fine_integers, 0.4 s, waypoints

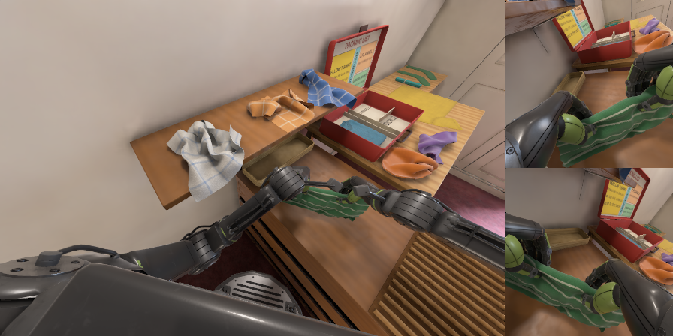R 438 -211 814, 9 31 -95, 100 -6 7, 4, tips 15 37 124, 21 59 125, 4 51 126, -13 52 122, -28 55 110. L 445 -100 813, 5 -32 -95, -100 6 -8, 0, tips 17 -39 124, 20 -55 124, 5 -50 125, -13 -49 122, -29 -54 110. Base. Head 12 50. Camera 97 13 1309, 63 13 -77, 21 -98 0
43759,-21143,81405,-21304,-20359,-4199,360,1537,3658,12436,2144,5899,12543,418,5139,12599,-1274,5237,12208,-2805,5525,10969,44489,-9970,81327,20009,-21464,4046,0,1665,-3922,12385,2033,-5513,12426,451,-4960,12484,-1272,-4902,12195,-2911,-5387,11009,0,0,0,2083,8722

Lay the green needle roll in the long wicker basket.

43726,-21155,81479,-21333,-20342,-4200,0,1628,5388,11853,2047,4987,12262,414,4590,12330,-1274,4937,12208,-2705,5125,10869,44520,-9961,81445,20127,-21373,4048,0,1828,-6347,11329,2059,-4542,12028,431,-4442,12203,-1266,-4908,12179,-2705,-5052,10929,-13,-14,-3,2061,8725
